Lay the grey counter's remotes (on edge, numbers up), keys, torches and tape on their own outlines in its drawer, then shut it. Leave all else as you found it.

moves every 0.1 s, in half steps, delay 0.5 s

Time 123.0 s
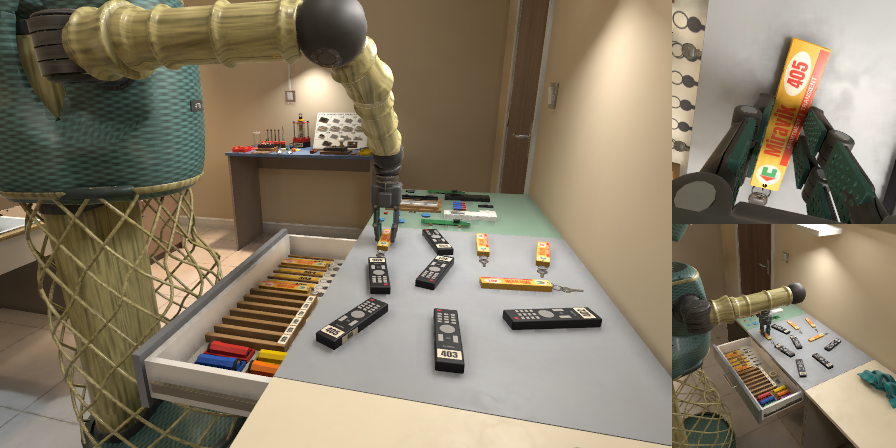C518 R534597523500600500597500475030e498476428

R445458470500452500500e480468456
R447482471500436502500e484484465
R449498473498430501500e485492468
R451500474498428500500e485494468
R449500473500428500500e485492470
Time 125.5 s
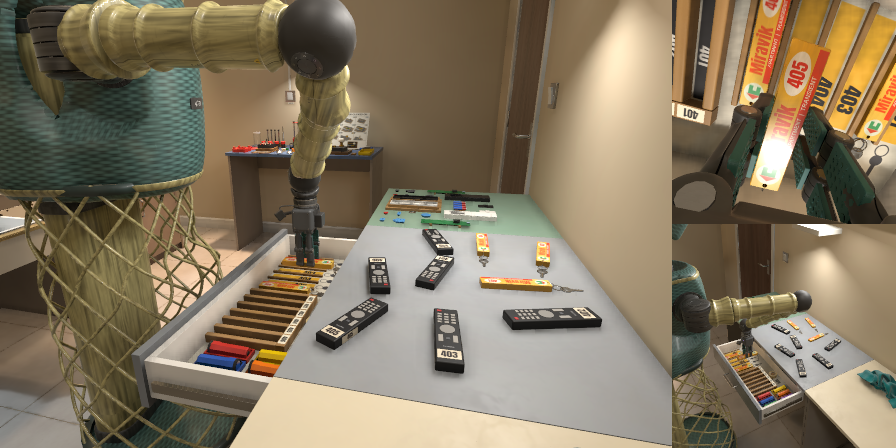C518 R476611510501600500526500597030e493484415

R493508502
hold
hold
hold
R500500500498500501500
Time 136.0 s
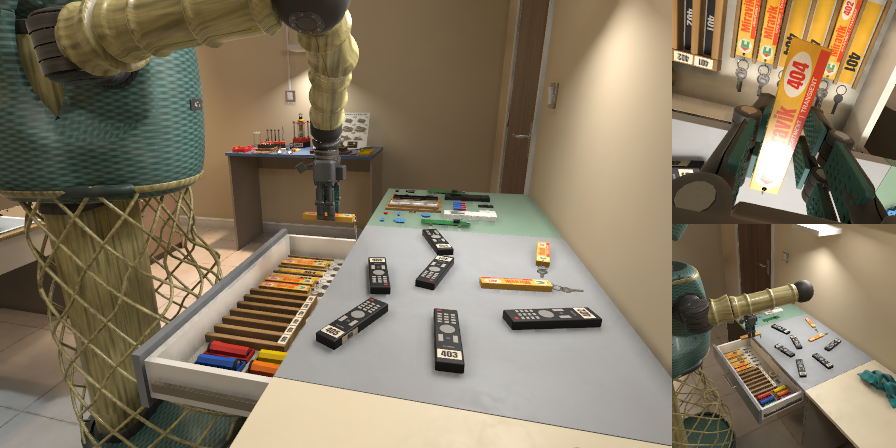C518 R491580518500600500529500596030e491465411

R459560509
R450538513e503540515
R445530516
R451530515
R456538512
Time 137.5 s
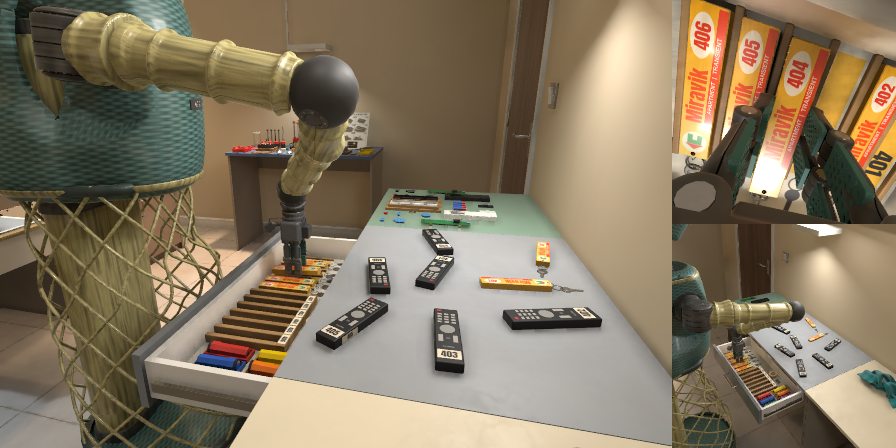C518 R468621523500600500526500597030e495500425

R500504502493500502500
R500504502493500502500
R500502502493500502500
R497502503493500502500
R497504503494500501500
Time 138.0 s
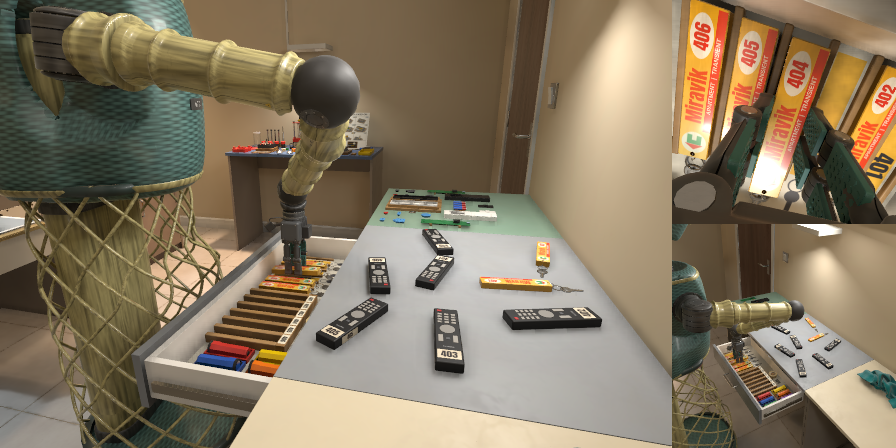C518 R468622523499600497526503597030e495500427

R498504501494500501500
R500504502493500502500
R501504502495500503500
R500506502496500501500
R498508500
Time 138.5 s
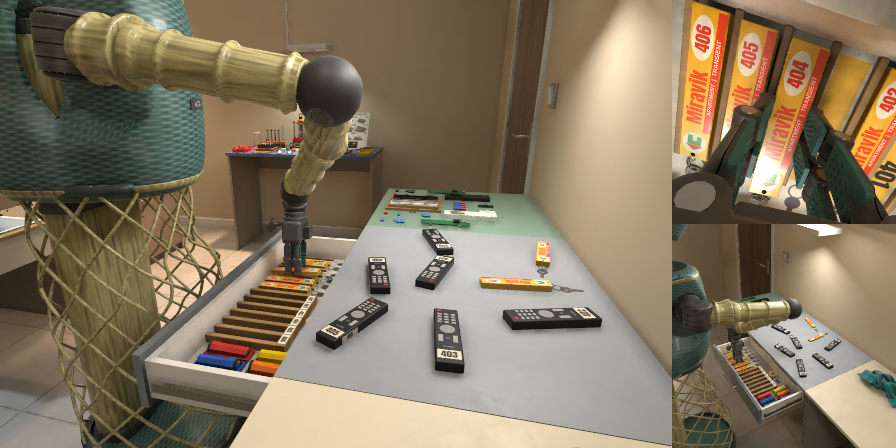C518 R468623524497600491526510596030e497500432

R498510500e498512501
R500498500
hold
R500500502
hold
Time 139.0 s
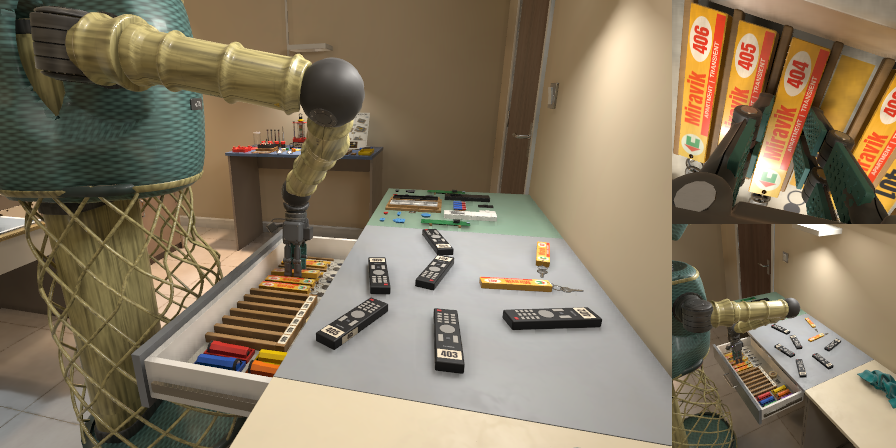C518 R468624524496599486526514596030e498500436

hold
hold
hold
hold
hold
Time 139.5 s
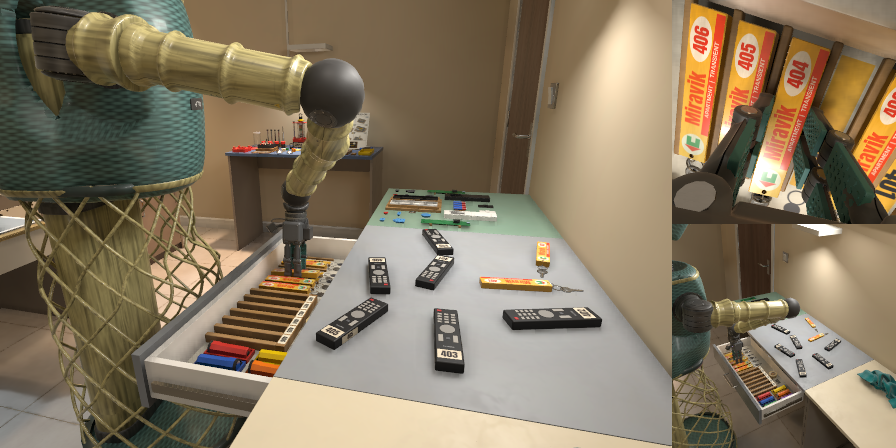C518 R468624524496599486526514596030e497501436

hold
hold
hold
hold
hold
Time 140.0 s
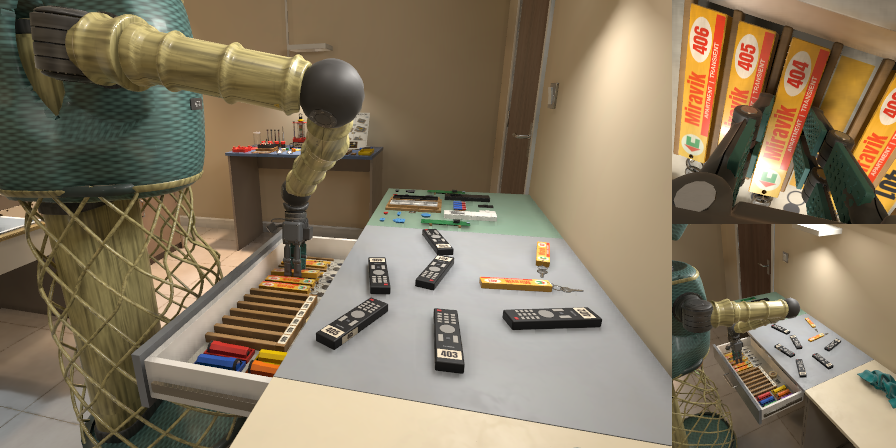C518 R468624524496599486526514596030e497501436

R500500500500500500510
R500500500500500500507
hold
hold
R500498500
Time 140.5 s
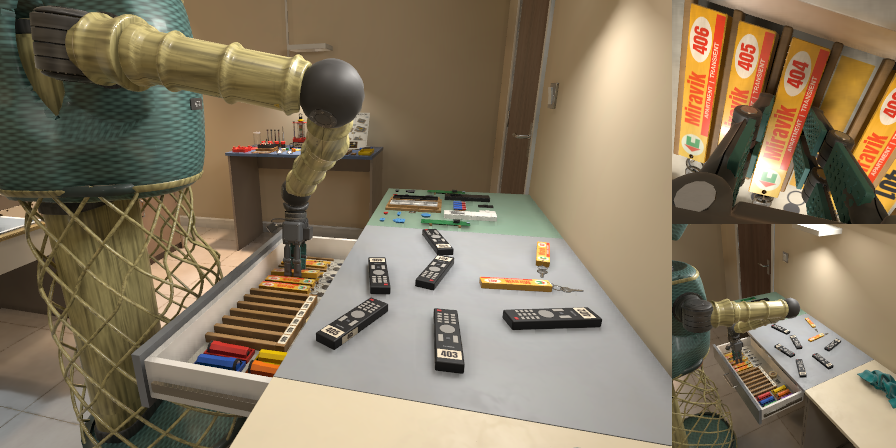C518 R468624524496599486526514596030e497501436

R500478500
R502454499500502500500
R521432489500518500500e500450467
R543420475500538500500e491446436
R560414463502554500500e481446417
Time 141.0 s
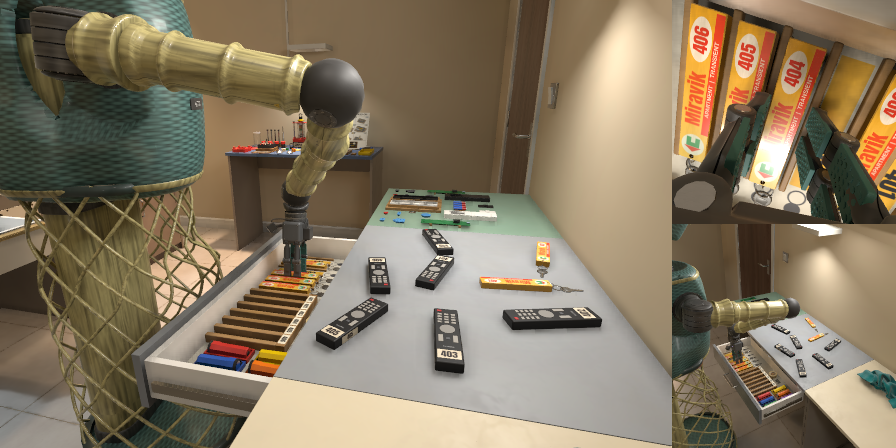C518 R468624524496599486526514596037e497501436

R572412458502564500500e474448411
R576412457502566499500e469448408
R576416457502568499500
R584428450497570503500e469460431
R591448446493570513500e474480444
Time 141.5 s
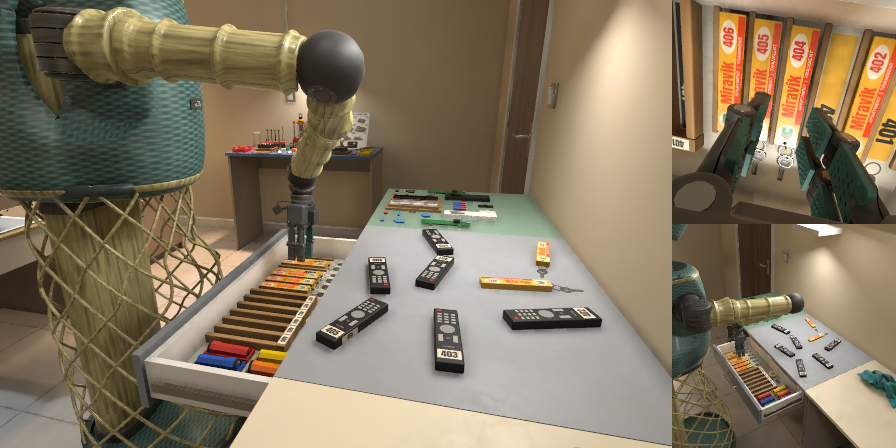C518 R474608521494599488543513589037e497491429

R601470440491568520500e479498458
R605490439492568525500e484512472
R605500439495568528500e487524476
R605500439499566529500e488528481
R606500437502566525500e485534478
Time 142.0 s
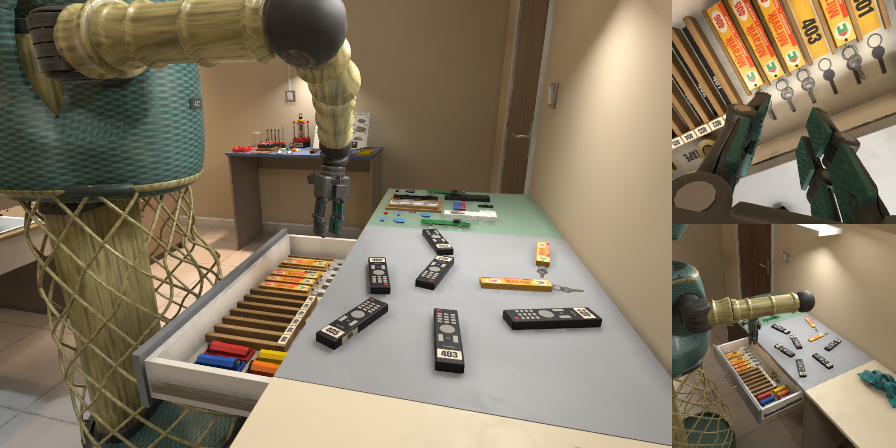C518 R495587508487599494587514546037e489477406

R607498439504564519500e488528483
R603506440503564513500e489528485
R605502441503566505500e485522478
R608500437499568498500e486506480
R605502439494566492500e493498488
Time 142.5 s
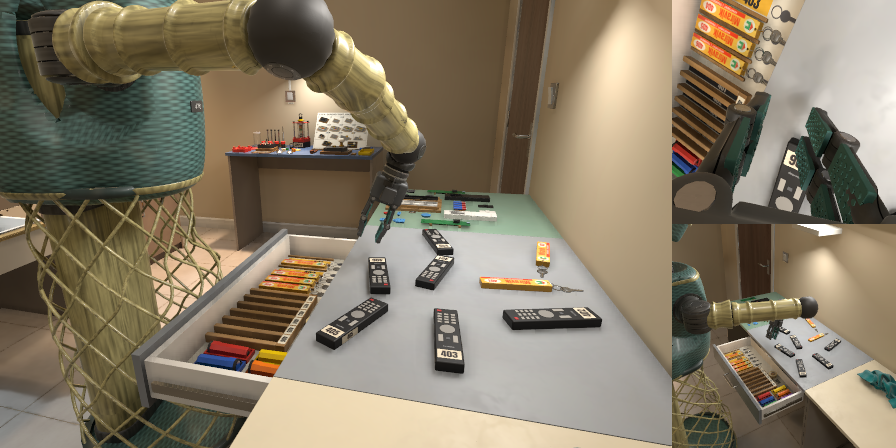C518 R524584492462592507591539486037e485481398

R609500440487566487500e498490493
R607504439479566485500e505484503
R608502437471566485500e516470520
R610498438466564486500e529460542
R604500443464562489500e537466560
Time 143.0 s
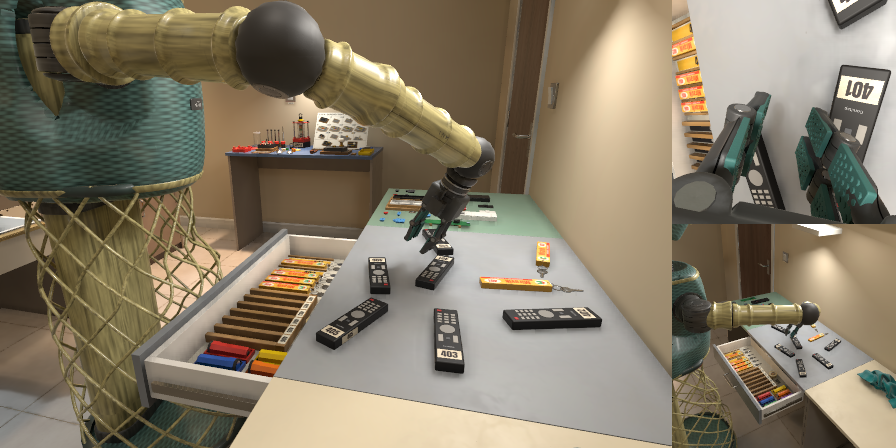C518 R553584475467589532563546437037e481487393

R597500445463558493500e542480574
R574502456467546498500
R553500469473532500500
R528498486482518498500
R509498498
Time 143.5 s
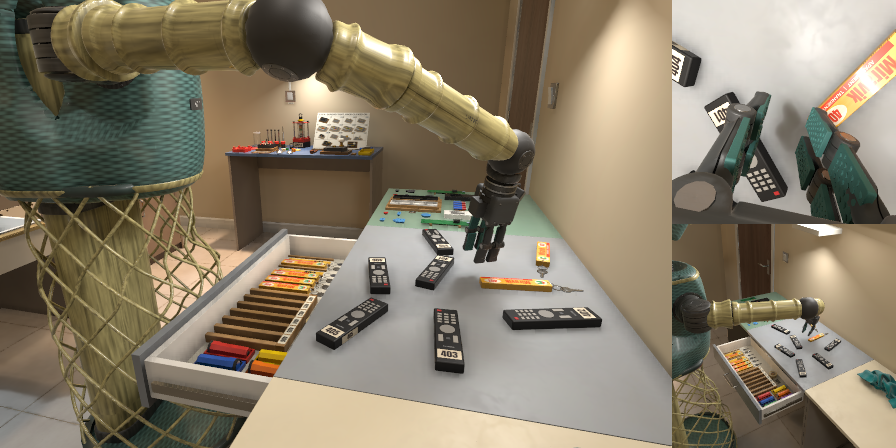C518 R582584458495598522517522404037e484481397

hold
hold
hold
hold
R500500502
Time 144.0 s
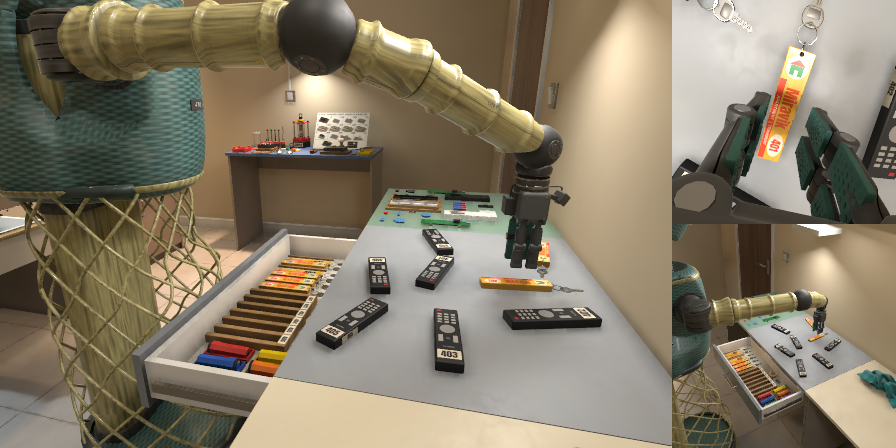C518 R597584449499600501484500401037e493479414

R499500504
hold
hold
hold
R498516500500500500506
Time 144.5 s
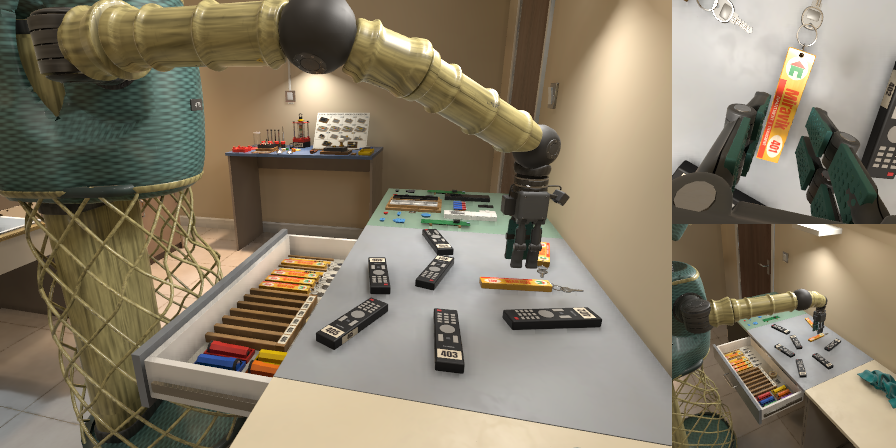C518 R597584450500600500485500401037e493479414

R496532501
R496544501
R498542501
R498538501e502532507
R498528501
R498516500
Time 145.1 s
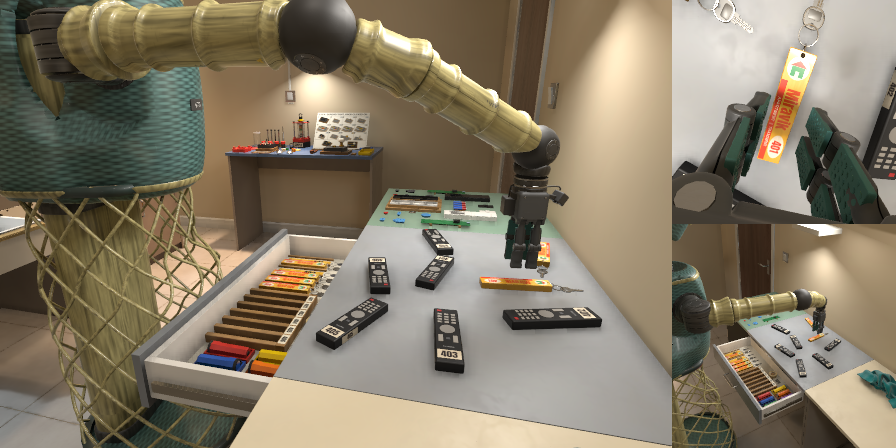C518 R597585450500600500485500401041e493479415

R500506500
hold
hold
hold
hold
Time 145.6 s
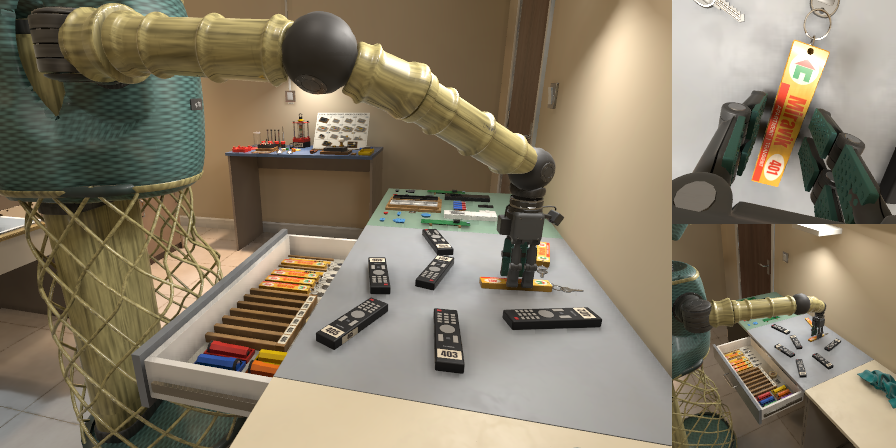C518 R596596450500600500485500401043e493486416

R500498498
hold
hold
hold
R500500500500500500479
hold
